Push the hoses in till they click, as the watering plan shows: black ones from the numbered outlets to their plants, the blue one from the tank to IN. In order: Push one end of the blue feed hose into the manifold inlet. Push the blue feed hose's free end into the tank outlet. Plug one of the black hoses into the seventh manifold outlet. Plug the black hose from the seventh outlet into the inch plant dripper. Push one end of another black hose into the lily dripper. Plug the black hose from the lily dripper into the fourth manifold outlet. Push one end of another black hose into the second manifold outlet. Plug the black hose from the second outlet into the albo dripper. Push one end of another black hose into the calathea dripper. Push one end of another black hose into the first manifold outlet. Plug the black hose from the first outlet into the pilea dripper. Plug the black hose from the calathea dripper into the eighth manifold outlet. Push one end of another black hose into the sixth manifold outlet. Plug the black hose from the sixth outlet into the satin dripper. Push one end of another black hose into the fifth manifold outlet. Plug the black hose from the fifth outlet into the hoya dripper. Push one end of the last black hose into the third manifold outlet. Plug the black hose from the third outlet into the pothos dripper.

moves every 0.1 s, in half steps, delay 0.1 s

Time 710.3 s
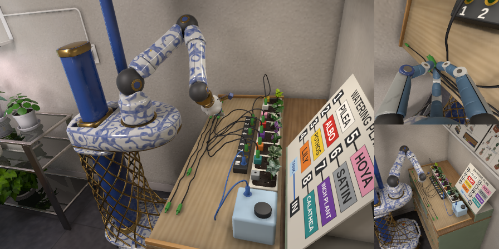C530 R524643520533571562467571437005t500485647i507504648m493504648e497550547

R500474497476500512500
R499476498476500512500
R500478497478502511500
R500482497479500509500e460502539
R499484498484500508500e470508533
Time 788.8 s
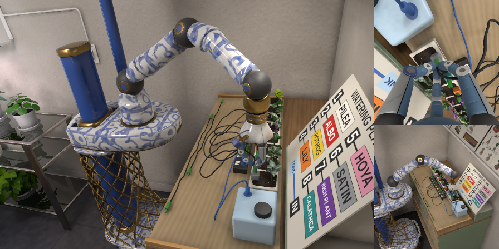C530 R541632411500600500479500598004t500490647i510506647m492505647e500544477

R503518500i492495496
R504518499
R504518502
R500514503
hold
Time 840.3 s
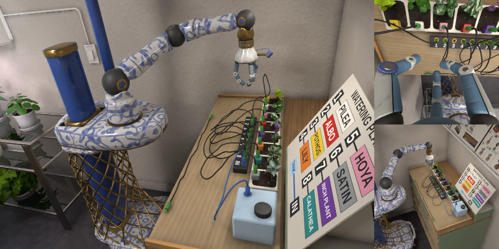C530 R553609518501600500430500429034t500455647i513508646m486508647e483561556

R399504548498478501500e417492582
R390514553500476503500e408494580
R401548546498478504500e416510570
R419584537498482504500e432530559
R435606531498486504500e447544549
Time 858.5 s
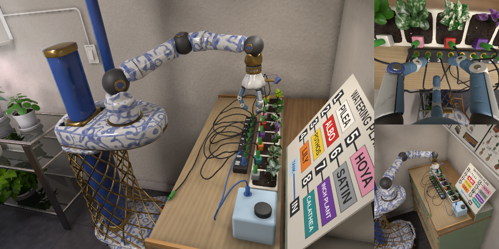C530 R559628499500600500428500431050t500468647i531518646m473515646e491567547

R504476505t500501500i495497501
R501496502
Ri496498500
hold
hold
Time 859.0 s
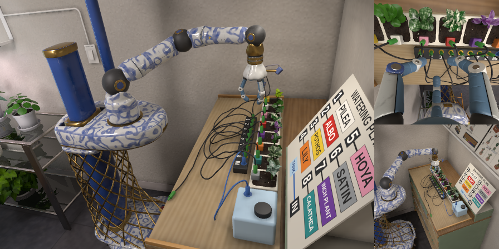C530 R560621500500600500428500431048t500468646i529516647m473516646e491565545

Rt500497500i498499500m501499500
Rt500487500i494497501m505497501
Rt500487500
Ri494497501m506497501
Ri493496500m507496500
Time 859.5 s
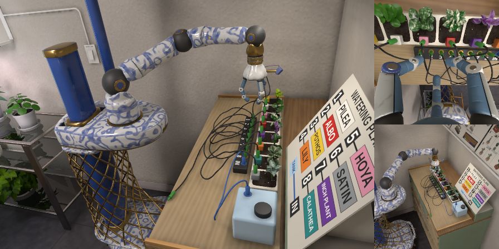C530 R560621500500600500428500431048t500459647i524514647m476514647e491565545

Ri493495500m507496500
Ri492495499m508495499
hold
hold
hold
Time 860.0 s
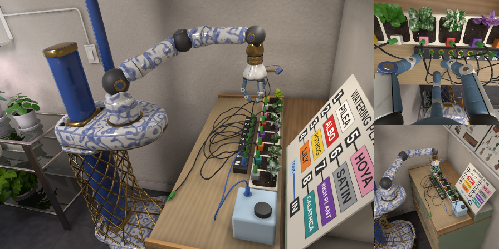C530 R560621500500600500428500431036t500455646i515508647m485508647e491565545

R500478500
R500458500
R499452498
R500456500
R500474500
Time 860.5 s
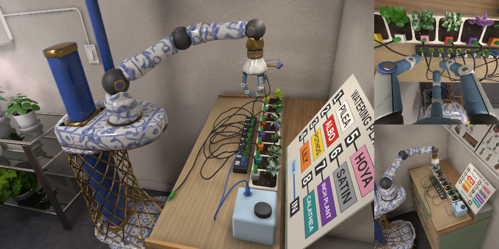C530 R560614500500600500428500431034t500455646i513507647m487508646e491561544

hold
hold
hold
B503500500
B510501500
B519503500
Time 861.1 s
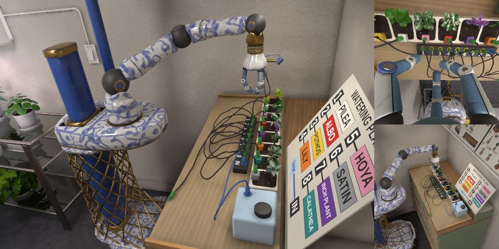C530 R560611500500600500428500431034t500455646i513507647m487508646e491560543

R503502500 B527504500
B531504500
B530504500
B524504500
B516503500
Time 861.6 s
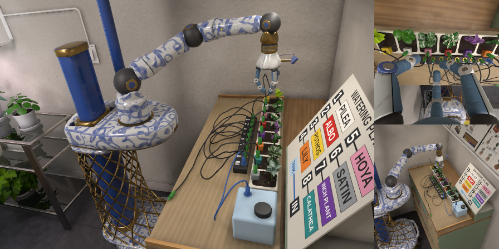C530 R574611497500600500428500431034t500455646i513507647m487508646e504560541

hold
hold
hold
hold
R488500489500488500500
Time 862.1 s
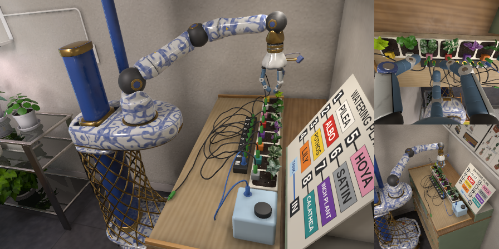C530 R578611497500600500428500431034t500455646i513507647m487508646e508560540

R472498479500474500500
R459498469500462500500
R451498463500454503500
R443498454500444503500e484476506
R435498447500436503500e483472504
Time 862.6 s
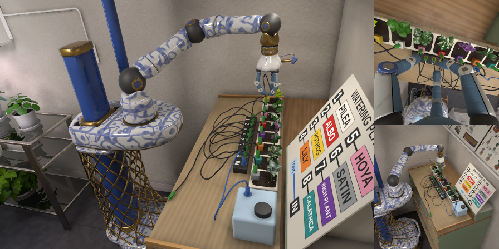C530 R570611491500600500448500414034t500455646i513507647m487507646e505556542

R431498445500432503500e480466498
R427498444500430503500e480460491
R427498444500430503500e478458487
R428498445500432503500e479458481
R430500444500432503500e480458475
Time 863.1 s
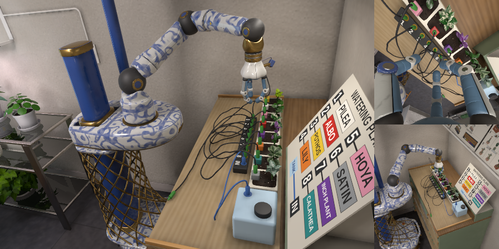C530 R552611477501600501508501400034t500455646i513507647m487507646e500546541

R429500442500430503500e478456471
R429498442500430503500e476454465
R430498444500432503500e474456462
R428498445500432503500e473456458
R427498444498430501500e471458456
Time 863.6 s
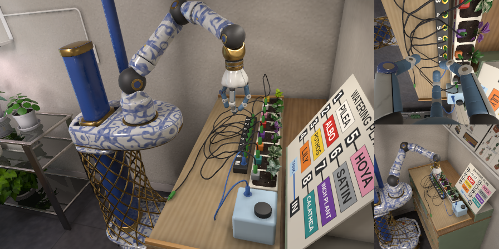C530 R533611462501600501566501425034t500455646i513507647m487507646e494533532

R427500441498430501500
R429500442500430503500
R430498444500430503500
R429498442498430501500e462466445
R428498445500432500500e465474449
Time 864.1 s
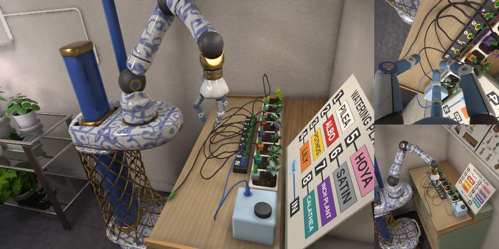C530 R514611447501600502598500481034t500455646i513507647m487507646e484522518

R430500447501432502500
R430508444500432503500
R430522444498432501500
R434552449500436500500e500502440
R436582452500438500500e519518432
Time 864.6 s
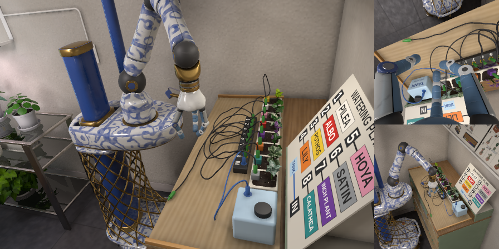C530 R495613433501600502590499543034t500455646i513507647m487507646e475516503

R444600455498446501500e525528427
R448602460498450501500e521532422
R455590467499458498500e515532428
R461576472499466498500
R469560479497474500500
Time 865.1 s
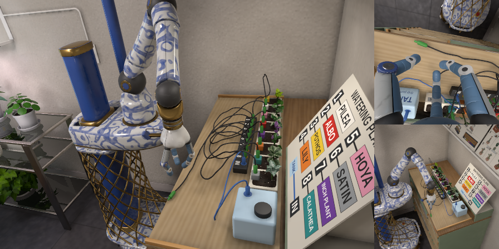C530 R481638421501600503559497581034t500455646i513507647m487507646e481523483

R479544484498480501500e486512455
R488524492500488500500e484502472
hold
hold
hold
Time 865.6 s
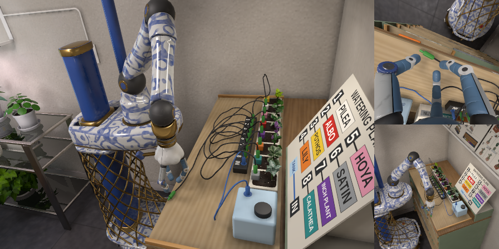C530 R476647417501600502546498589034t500455646i513507647m487507646e479527473

R499516498500504500500e497504490
R499530498500508500500e494510477
R499534498499508498500e488510473
R499528498499506498500e488506476
R500524500e491506479
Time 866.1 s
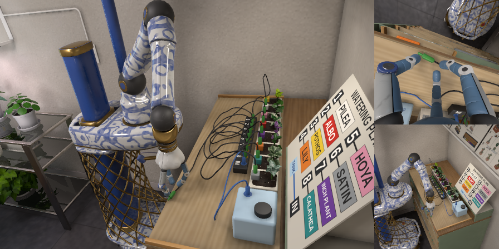C530 R476652417501600502549498587034t500455646i513507647m487507646e478528470

R500518500e492504484
hold
R498502501
hold
Rt500501501
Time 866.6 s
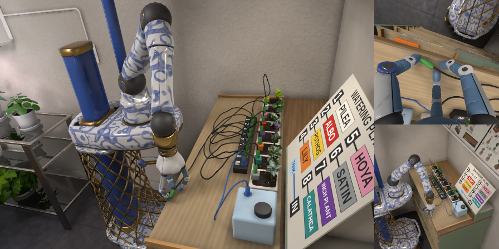C530 R476656417501600501550498586034t500455646i513507647m487507646e476529466

Rt500502501
hold
Rt500503500i496498500m504498500
Rt500503499
Ri496498500m504498500
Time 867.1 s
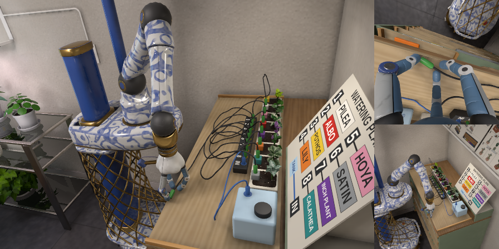C530 R476656417501600501550499586033t500455647i513507647m487507647e476529466

Rt500502498
Rt500500499
Rt500498499
Rt500496501
Rt500496501
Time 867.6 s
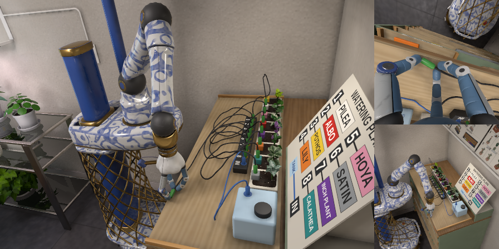C530 R476656417501600501550498586027t500457645i509505647m491506647e476529466

hold
Rt500501501
Rt500503501
Rt500505501
Rt500506500
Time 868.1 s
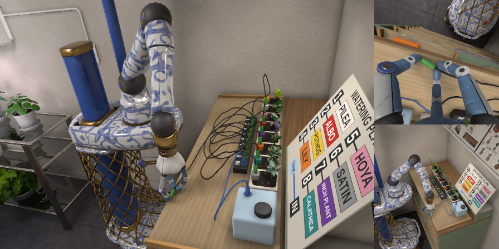C530 R476656417501600501550498586029t500454647i509505647m491506647e476529466

R501500502495500504500t500505499
R503496503483500511500t500503498
R505492503472500516500t500500498
R505492506467498517500t500497499
R505492506466500518500t500496501
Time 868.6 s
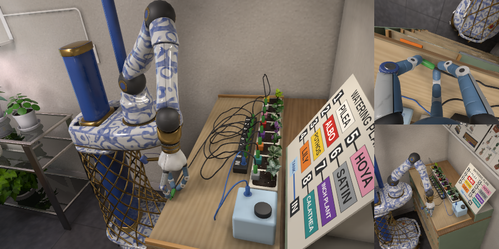C530 R476655417495599490550511586026t500459646i509505647m491505647e480528472

R505490506465500521500
R508488506464500522500
R508488506463500521500
R507488505463498521500
R505488506463498521500
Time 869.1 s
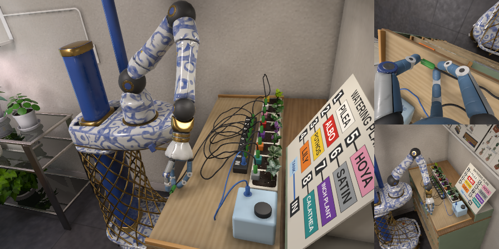C530 R477653419478589461545545577028t500455647i509505647m491505647e497534494

R507488505464500519500
R507488505464500519500
R505490503470500517500
R504494502
R500498500494500502500
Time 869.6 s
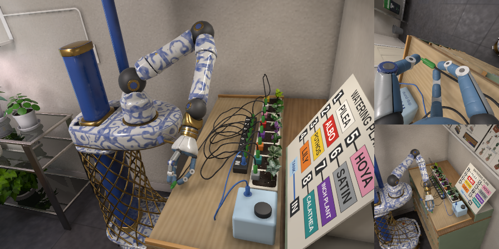C530 R477650420464569437535573559028t500455647i509505647m491505647e513557523

hold
hold
hold
hold
hold
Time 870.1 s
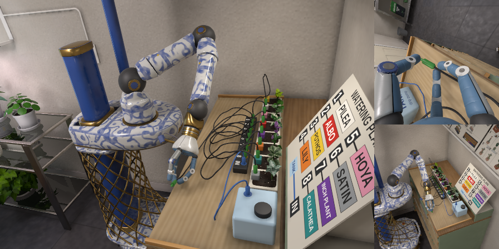C530 R477650419463567435534575557028t500455647i509505647m491505647e513560525

hold
R502500499506490510500
R502500499511482519500
R502500499512478521500
R500500500511480519500
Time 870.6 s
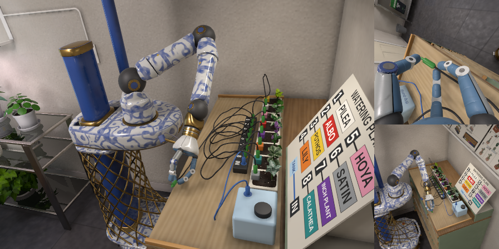C530 R477650419463567435525574562028t500455647i509505647m491505647e513560525

R500500500507488512500
hold
hold
hold
Rt500508501i498499500m503499500
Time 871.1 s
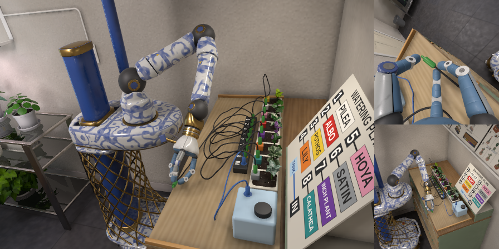C530 R477650419463567436512572568028t500455647i509505647m491505647e513559524

Rt500504503
Rt500504503
Rt500504502m502499499
Rt500506501
Rt500507501
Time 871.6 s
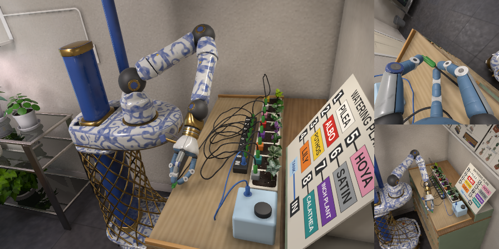C530 R477650419463567436512572568023t500462650i509505648m492505647e513559524

Rt500508500i498499499
Rt500509500
Rt500509499
Rt500509499
Rt500510498
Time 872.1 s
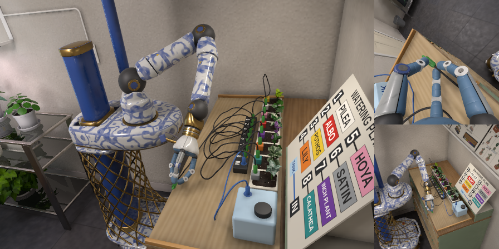C530 R477650419463567436512572568014t500474650i509504647m491504647e513559524

Rt500509498
Rt500508497i497499499m503499499
R500490500t500510498i494497499m506497499
R500476500t500503498
R498462501502500499500t500501500i493497499m506497499
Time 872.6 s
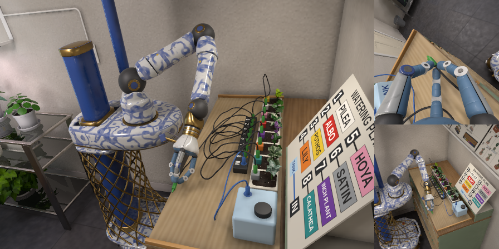C530 R477649419463567436512572568005t500487647i509504648m492504648e513558524

R500456503505498496500t500498500i492497498m508497498
R500462503511498491500t500504498i491497495m509497495
R497474503517498486500t500512494i482492488m518492488e455420465
R497480503519496482500t500519490i473487479m527487479
R498478504520496481500i474488481m526488481
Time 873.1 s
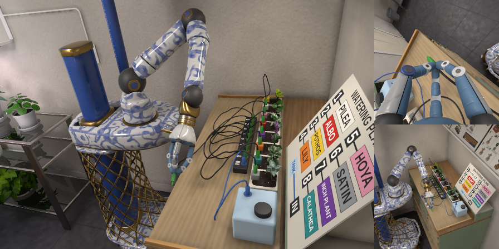C530 R478640420470575441516564575001t500491645i508501648m492501648e505543521

R497478505520496481500t500510495i479491486m521491486
R497482505520496481500t500505498i487494492m515494491
R498486504517498483500t500502500i491497495m511496494
R500486503515498487500
R500490500509498492500
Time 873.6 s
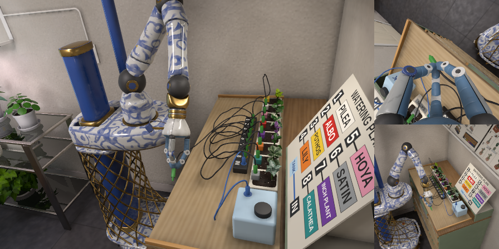C530 R478635422486588454523548585000t500493645i506502648m493502648e486522508

hold
R500500500
hold
hold
hold
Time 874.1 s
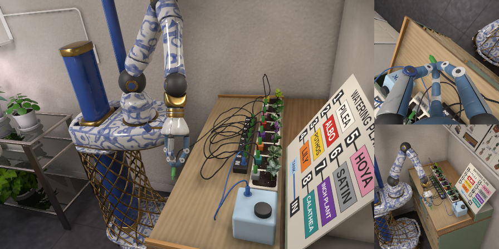C530 R478634422489589457523545586000t500493645i507502648m493502648e481519506

hold
hold
R505478509500506497500
R510454518501512494500
R513434528499516493500
R514420533498520491500e473492583
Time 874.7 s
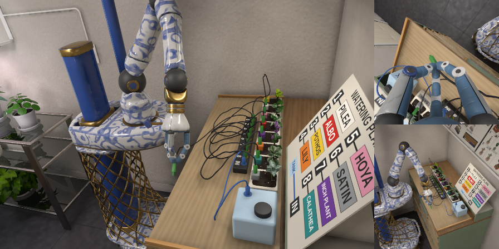C530 R479629424489590457528544585000t500493645i507502648m493502648e479518511

R519404539498524488500e472498594
R522394545500526487500e474510597
R525398552500532484500e485522598
R527416561500536484500
R532450570500542482500
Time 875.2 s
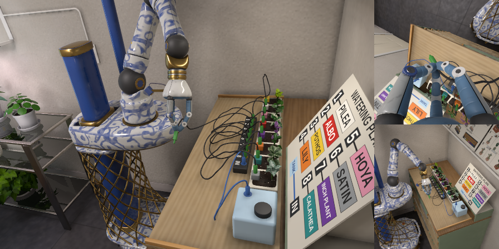C530 R484605435489591459551540576000t500493645i507502648m493502648e471519535

R537482576499546480500
R538496577499548480500
R537500579502548480500
R537500579503548479500e513560562
R537500579502548480500i489496494
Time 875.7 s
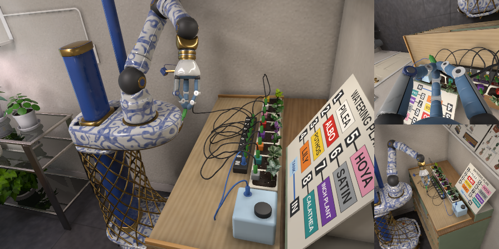C530 R493599455489592462583530548000t500493645i507502648m493502648e473532556

R537500579502548480500
R535500580502548480500
R535500580502550480500
R537500579502550480500e502562540
R538500580500550482500e503562534
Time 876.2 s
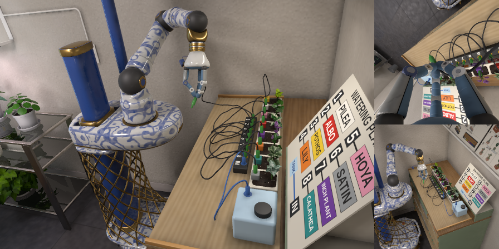C530 R502599476489594467599514506000t500493645i508502648m493502648e474549571

R537502579502550483500e500558531
R535502580502550483500e499552524
R537500579503550482500e499548521
R537500579503550482500e496538517
R537502576503548485500e482510513
